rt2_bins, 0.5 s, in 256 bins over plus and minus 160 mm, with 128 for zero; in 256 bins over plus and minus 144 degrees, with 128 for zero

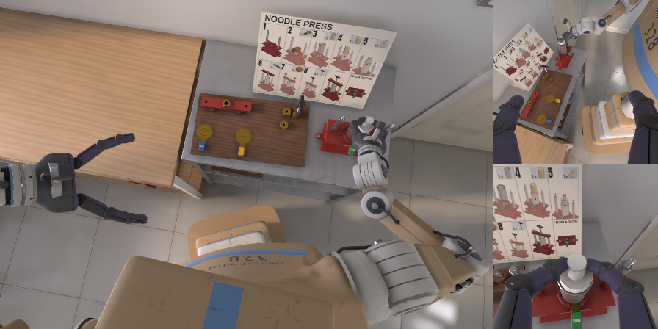R 363 -507 1007, 69 -44 -58, -53 -85 1, 17, tips 0 -16 145, 0 18 146. L 289 97 1364, -3 -77 -64, -100 5 -1, 126, tips 0 75 146, 0 -74 147. Base. Camera 155 -79 1921, 19 -4 -98, -25 -97 0

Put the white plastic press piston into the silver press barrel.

0 127 128 103 128 128 128 250 128 128 128 128 128 128 128 128 128 128 128 128 0 128 128 128 128 128 128 128 128 128
